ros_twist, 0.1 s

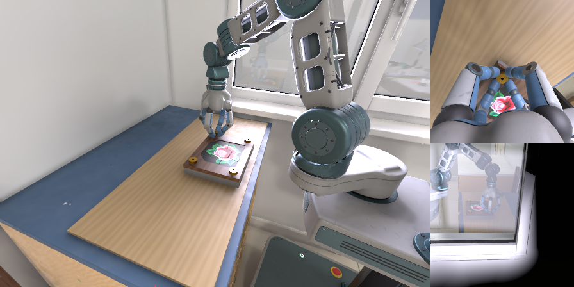R 521 -24 62, 0 0 -100, -100 -1 0, 21, tips 0 -20 157, 21 0 156, 0 20 157, -19 0 157. Base. Camera 216 545 393, 40 -76 -51, -87 -49 4

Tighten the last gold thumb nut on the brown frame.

twist: {linear: {x: 0.000, y: 0.000, z: 0.000}, angular: {x: 0.00, y: 0.00, z: 1.75}}
gripper: {position: 0.023}
thumb: {thumb_x: 0.000, thumb_y: -0.033, thumb_z: 0.002}
index: {index_x: 0.011, index_y: 0.000, index_z: 0.000}
middle: {middle_x: 0.000, middle_y: 0.011, middle_z: 0.001}
ring: {ring_x: -0.032, ring_y: 0.000, ring_z: 0.002}
cmd_vel: {linear: {x: 0.000, y: 0.000}, angular: {z: 0.00}}
